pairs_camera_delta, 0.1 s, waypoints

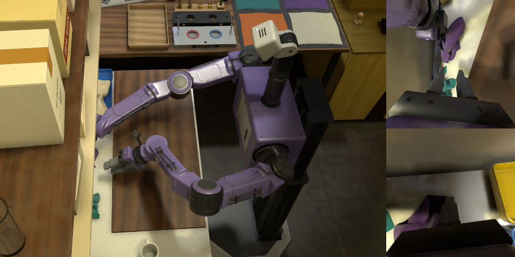R -488 101 1783, -70 53 48, -22 -80 56, 0. L -303 145 1698, -85 36 38, 52 46 72, 31. Base. Camera 1540, 6 -59 -81

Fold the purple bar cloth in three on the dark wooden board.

R: position x=+0 y=+0 z=+1 rotation rx=-0.1 ry=+0.1 rz=+0.0 grip=+1 | L: position x=+0 y=+0 z=+1 rotation rx=+0.0 ry=+0.2 rz=-0.1 | base forward=+0 left=+0 turn_left=+0.0
